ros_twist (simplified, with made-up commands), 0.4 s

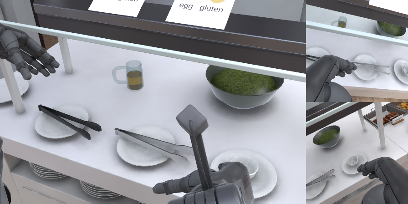R 385 -18 303, -20 75 -63, 98 11 -18, 96, tips 15 -12 123, 21 106 124, 4 106 125, -13 107 122, -28 104 102. L 196 338 351, 48 -57 -67, -46 -81 36, 96, tips 15 12 123, 21 -106 124, 4 -106 125, -13 -107 122, -28 -104 102. Camera 217 -358 721, 25 77 -58, 94 -33 -5

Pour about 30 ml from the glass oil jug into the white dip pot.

right_twist: {linear: {x: -0.002, y: 0.000, z: 0.000}, angular: {x: 0.00, y: 0.00, z: 0.00}}
right_gripper: {position: 0.096}
right_thumb: {thumb_x: 0.000, thumb_y: 0.000, thumb_z: 0.000}
right_index: {index_x: 0.000, index_y: 0.000, index_z: 0.000}
right_middle: {middle_x: 0.000, middle_y: 0.000, middle_z: 0.000}
right_ring: {ring_x: 0.000, ring_y: 0.000, ring_z: 0.000}
right_little: {little_x: 0.000, little_y: 0.000, little_z: 0.000}
left_twist: {linear: {x: 0.017, y: -0.006, z: -0.027}, angular: {x: 0.04, y: 0.02, z: -0.13}}
left_gripper: {position: 0.096}
left_thumb: {thumb_x: 0.000, thumb_y: 0.000, thumb_z: 0.000}
left_index: {index_x: 0.000, index_y: 0.000, index_z: 0.000}
left_middle: {middle_x: 0.000, middle_y: 0.000, middle_z: 0.000}
left_ring: {ring_x: 0.000, ring_y: 0.000, ring_z: 0.000}
left_little: {little_x: 0.000, little_y: 0.000, little_z: 0.000}
